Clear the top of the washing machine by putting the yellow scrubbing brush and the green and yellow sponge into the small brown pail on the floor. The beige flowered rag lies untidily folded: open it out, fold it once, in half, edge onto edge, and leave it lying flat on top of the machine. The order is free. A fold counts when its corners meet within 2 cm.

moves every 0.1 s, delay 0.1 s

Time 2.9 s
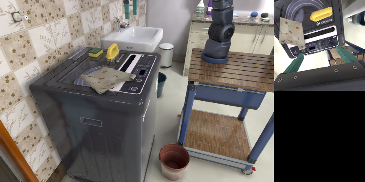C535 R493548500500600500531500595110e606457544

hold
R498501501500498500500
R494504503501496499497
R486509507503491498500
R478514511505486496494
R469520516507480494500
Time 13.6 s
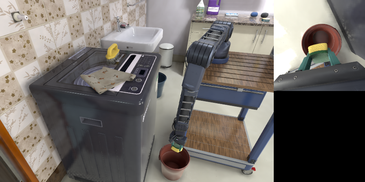C535 R570768451497600497419500558049e577581446

R499564499e507564502
R500557499e505558505
R500553499e504553508
R500550500e503550510
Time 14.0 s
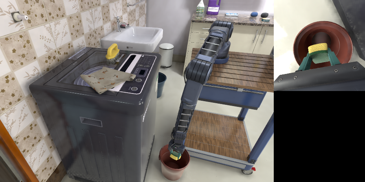C535 R570790451496600494419500559049e579604446

R500549500e503549511
R500548500
R500545500
R500539500
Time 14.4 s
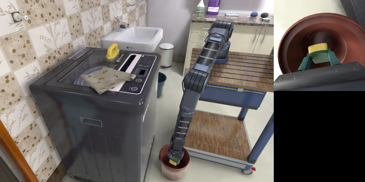C535 R570807451496600494419500559049e580621450

R500529500
R500520500
R500511499
hold
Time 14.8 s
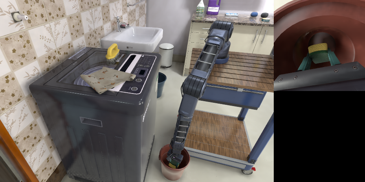C535 R570817451496600494419500559049e580632454

hold
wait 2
R500499500500500500531
hold
hold
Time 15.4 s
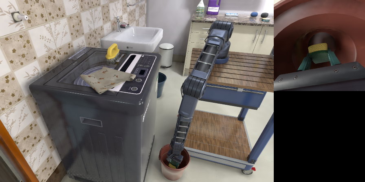C535 R570817450496600494419500559049e581634454

hold
hold
hold
hold
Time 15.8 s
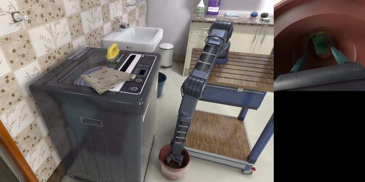C535 R570817450496600494419500559080e581633454

hold
hold
R500493500
R500484500
R500467500
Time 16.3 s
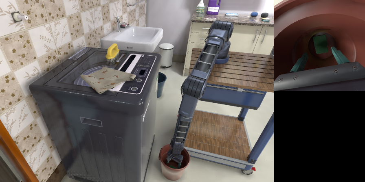C535 R570816451496600494419500559080e581633454

R500452500
R500435500
R499424501
R499418501501500499500
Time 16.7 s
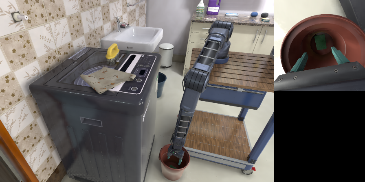C535 R570800450496600494419500559080e580619449

R500416501502499499500e496416489
R501416501504498499500e497415494
R501415501505498498500e498415499
R500415501505498498500e495414506
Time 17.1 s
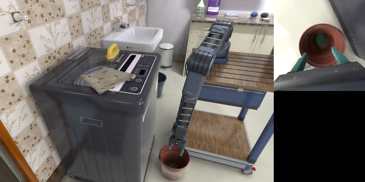C535 R570772451496600496418499558080e579592445

R500415501505497498500
R501415501505497498500
R500415502506497498500
R500415502506497498500
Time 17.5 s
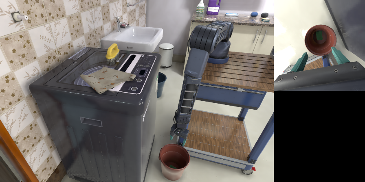C535 R570743451498600501417498555080e578563447

R500415501506497498500
R500415501505497498500
R500415501505497498500
R500415502505497498500
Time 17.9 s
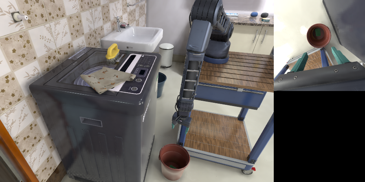C535 R570715452500600507415497552080e578535457

R500415502505497498500
R500415501505497498500
R500415501506497498500e504435556
R500415501506497497500e507439556
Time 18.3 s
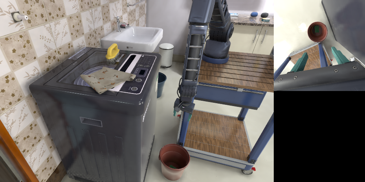C535 R570686452502599512413496549080e579509472

R499415501506497498500e511442556
R500415501505497498500e518445554
R499416501505497498497e522449552
R496416503505497497500
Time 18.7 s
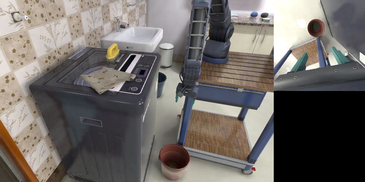C535 R570658453503598518411494545080e584489491

R492417505505497497496
R486417509505497497500
R481418511505498498500
R477419513505498497500
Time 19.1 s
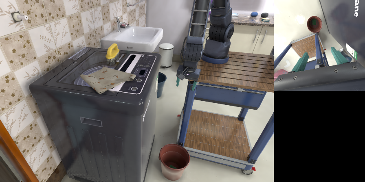C535 R567630455505597523409495542076e592474508

R475420514506498497495
R473420515506497497500
R472421515505497497500
R470424517505497497500
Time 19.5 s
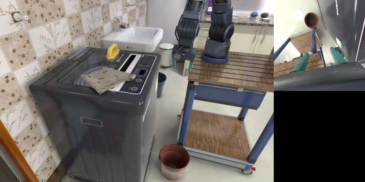C535 R559603460507595529408495539071e601464522

R466431519505497497500
R458445523505497498500
R449460528505498498500
R438476534505498498500
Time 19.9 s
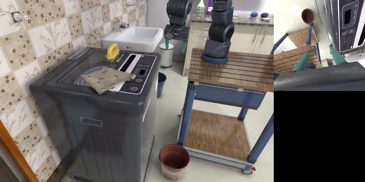C535 R548581467509594534407496535071e606459531

R431488538505497497500
R427496540505497497500
R426499541505497497500
R426500542505497498500
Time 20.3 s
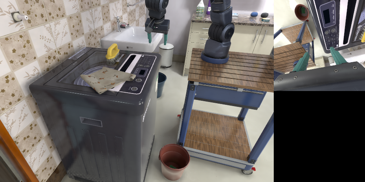C535 R525577479511591539405498533071e599462533

R426500542505497498500
R426500542505497498500
R425500542505498498500
R426500541505497498500e459525499
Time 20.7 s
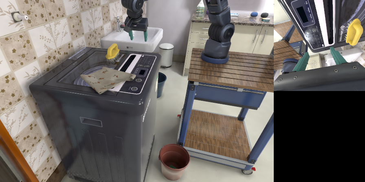C535 R500576494513589545404499529071e586468534

R425500542505497498500e459527499
R427500540
R429502540503498499500
R437509535
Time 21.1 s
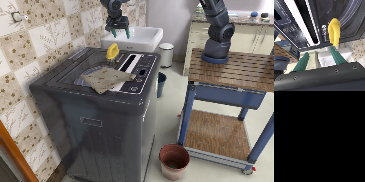C535 R475576508514586549404500527071e571477534

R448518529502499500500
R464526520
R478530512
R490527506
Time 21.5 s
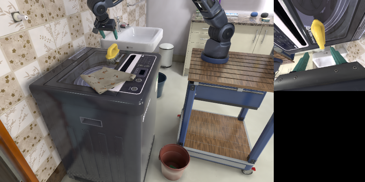C535 R459583517514585551403500526071e559487535

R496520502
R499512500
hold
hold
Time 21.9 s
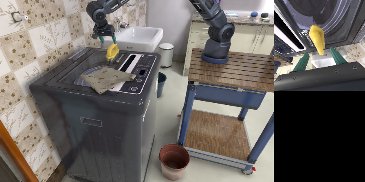C535 R457589518514585551403500526071e555491535

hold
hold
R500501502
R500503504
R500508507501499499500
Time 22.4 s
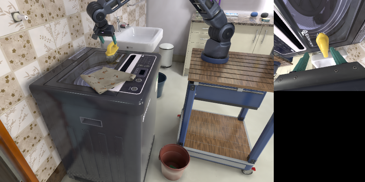C535 R457589519513585551403500526071e555491535

R500513509
R500520510
R500524510500499500500
R500525507
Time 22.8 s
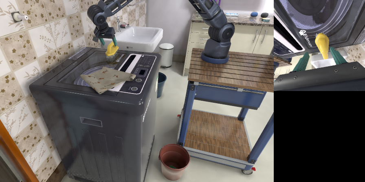C535 R457594522514585552403501525071e554491535

R500523504
R500518501
R500512500
R500506499
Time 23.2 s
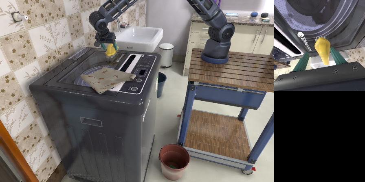C535 R457602523513585552403501524071e552494535

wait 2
R500500500500500500460
R500500500500500500460
R500500500500500500460
hold
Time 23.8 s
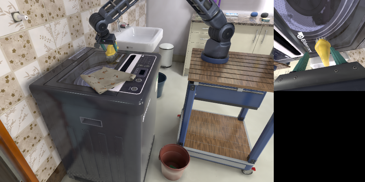C535 R457603523513585552403500524071e551494535

hold
R500500500500500500460
R500500500500500500469
hold
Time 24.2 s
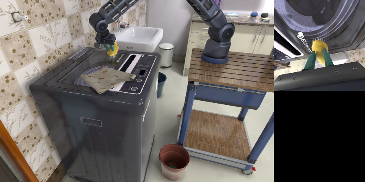C535 R457603523513585552403500524026e551494535

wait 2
R500495500
R501489500
R503477499
R507466497
R514452492500500501500
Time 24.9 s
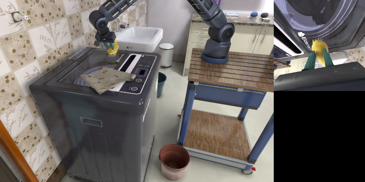C535 R458599523513585551403501524026e553493536

R522443488499501501500
R532436483
R539436479498501501500
R547443474498501501500
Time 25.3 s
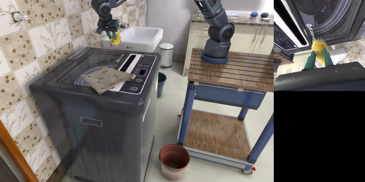C535 R465580519513586550403500525026e562484537

R553453471497501502500
R560468468496502502500
R566481464495502502500
R571492461495503502500
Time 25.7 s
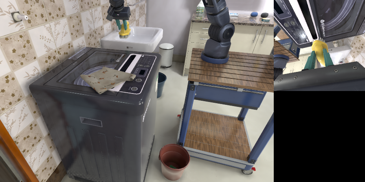C535 R483565508511588547404498526026e578472537

R573498460495503503500
R575500459495503503500
R575500459494503503500
R575500459494502503500
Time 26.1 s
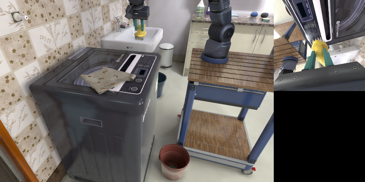C535 R507564495509591541405496530026e594463538

R575500459494503503500
R574502459494503503500
R572504460494503503500
R567514463494502503500
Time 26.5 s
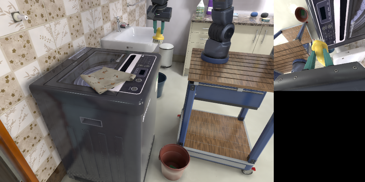C535 R532565480506594534406494533026e609457539

R560525467494502503500
R550543472495503503500
R542557476494503502500
R535569479494503503500
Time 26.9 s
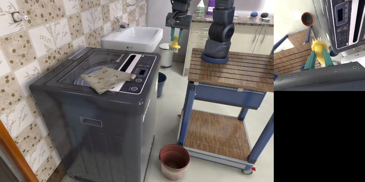C535 R552574469503596528407493536026e617455539

R531574482494502503500
R530576483494502503500
R529577483494503503500
R528577484494503503500
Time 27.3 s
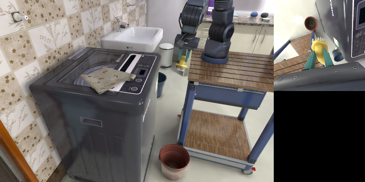C535 R562599463501598521408492539026e611458532

R526578484494503503500e474522458
R521579487493502503500e474526454
R515581491493502503500e473530449
R508582495493503502500e472535446
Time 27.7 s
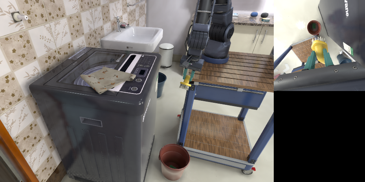C535 R571626458497599514410492543026e602465519

R503583496494503502500e473540442
R501583498494503502500
R500584498494502502500
R499584499494503502500
